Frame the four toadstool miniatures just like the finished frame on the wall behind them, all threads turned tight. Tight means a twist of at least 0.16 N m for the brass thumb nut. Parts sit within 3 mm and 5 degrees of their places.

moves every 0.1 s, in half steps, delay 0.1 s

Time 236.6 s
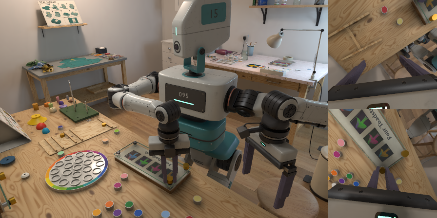C526 R502644401500600500597499476022e453586458 L568627373499600501470499595128e634584399

R498500499500608500500
R498500499500608500500
R498500499500608500500
R498500499500608500500
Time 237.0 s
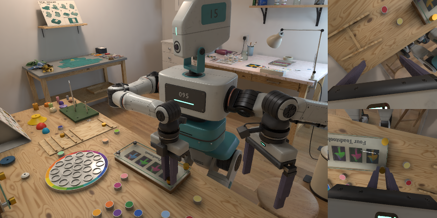C526 R502644401500600499548499412022e453585458 L568627373499600501470499595128e634584399

R498500499500606500500
R498500499500606500500
R498500499501608498500
R498500499501608498500
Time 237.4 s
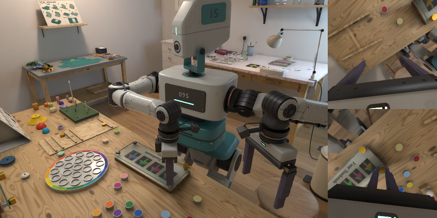C526 R502644401500600500469500405022e453584458 L568627373499600501470499595128e634584399

R498500499500608500500
R500500500500608500500
R500500500500606500500
R500500500500606500500
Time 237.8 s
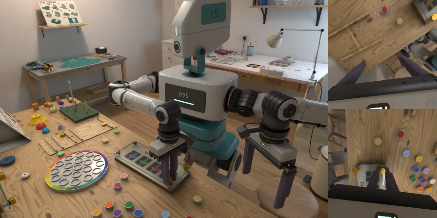C526 R502644401500600500409500458022e453582458 L568627373499600501470499595128e634584399

R500500500500608500500
R500500500500608500500
R500500500501606498500
R500500500501606498500
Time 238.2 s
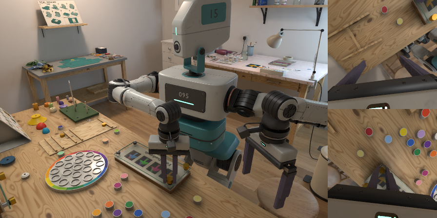C526 R502644401500600500408500538022e454580458 L568627373499600501470499595128e634584399

R500500500500608500500
R500500500500608500500
R500500500500606500500
R500500500500606500500
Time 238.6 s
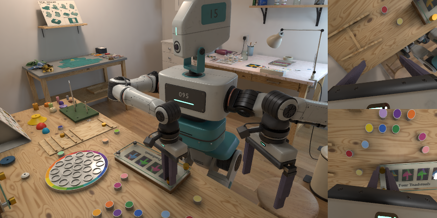C526 R502644401500600500465500594022e454578459 L568627373499600501470499595128e634584399

R500500500500608500500
R500500500500608500500
R500500500500600500510
R500500500500562500508
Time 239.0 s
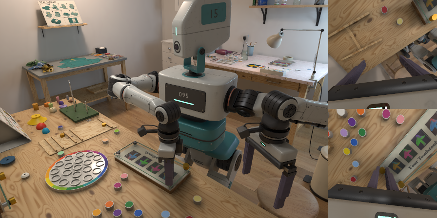C526 R502644401500600500543500590022e454575459 L568627373499600501470499595128e634584399

hold
hold
hold
hold
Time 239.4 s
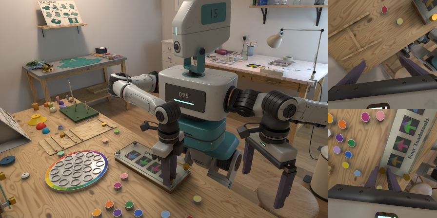C526 R502644401500600500551500586030e455575459 L568627373499600501470499595128e634584399

R500500500500492500500
R500500500500454500500
R500500500500414500500
R500500500500398500500
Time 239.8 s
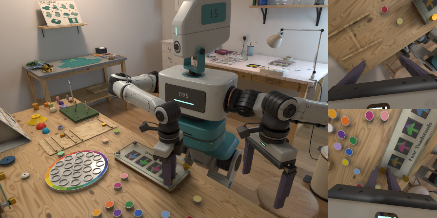C526 R502644401500600500529500596030e454576459 L568627373499600501470499595128e634584399

R500500500500394500500
R500502500500392500500
R500500500500392500500
R500500500500394500500
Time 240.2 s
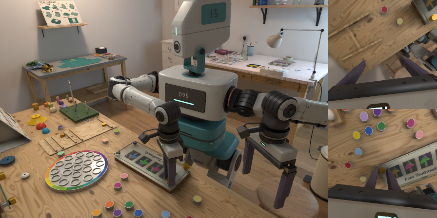C526 R502644401500600500441500581030e454579459 L568627373499600501470499595128e634584399

R500500500498394499500
R500500500498392499500
R500500500499392502500
R500500500499394502500
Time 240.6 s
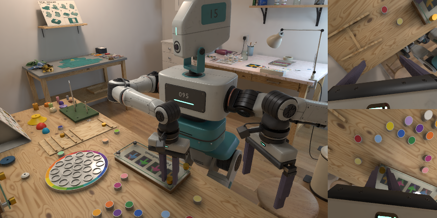C526 R502644401500600500402500522030e453581458 L568627373499600501470499595128e634584399

R500500500500394500500
R500500500500392500500
R500500500500392500500
R500500500500394500500
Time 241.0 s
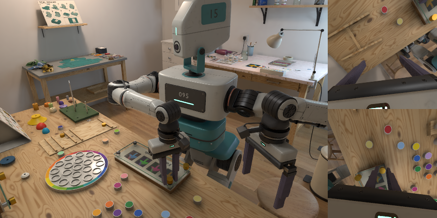C526 R502644401500600500424500435030e453583458 L568627373499600501470499595128e634584399

R500500500500394500500
R500500500500392500500
R500500500500392500500
R500500500500394500500
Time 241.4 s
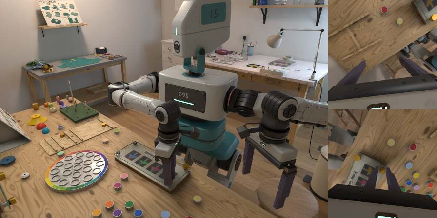C526 R502644401500600500496500400030e453584458 L568627373499600501470499595128e634584399

R500500500500394500500
R500500500500392500500
R500500500499392502500
R500500500499394502500
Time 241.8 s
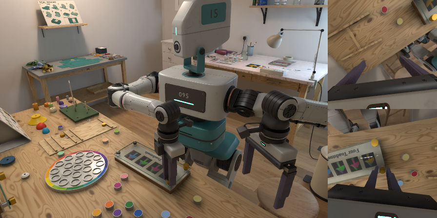C526 R502644401501600500562499422030e453585458 L568627373499600501470499595128e634584399

R500500500500394500500
R500502500500394500500
R500500500500392500500
R500500500500392500500
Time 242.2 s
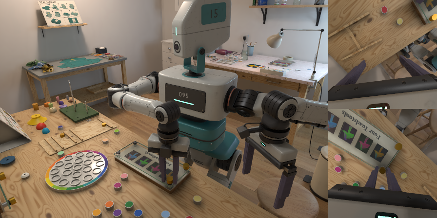C526 R502645401501600500600499503030e453586458 L568627373499600501470499595128e634584399

R500500500499400502500
R500500500499438502500
hold
hold
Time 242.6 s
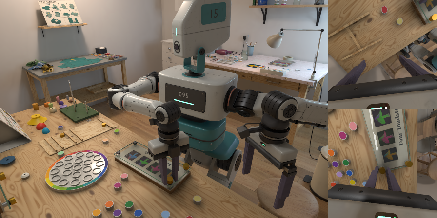C526 R502645401500600500587500549030e453587458 L568627373499600501470499595128e634584399

R500500500500500500483
hold
hold
hold
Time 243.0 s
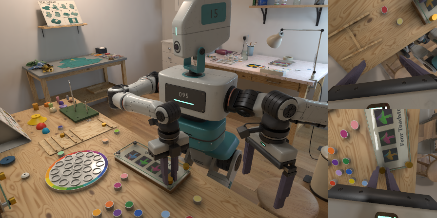C526 R502645401500600500587500549021e453587458 L568627373499600501470499595128e634584399

hold
hold
R500500500500546500500
R500500500500592500500
R500500500500606500500
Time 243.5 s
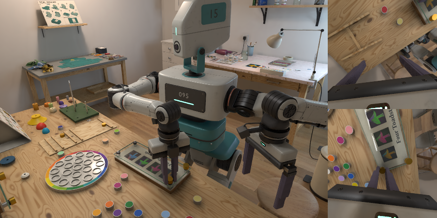C526 R502645401500600500599500516021e453586458 L568627373499600501470499595128e634584399

R500500500500606500500
R500500500500608500500
R500500500500608500500
R500500500501606498500
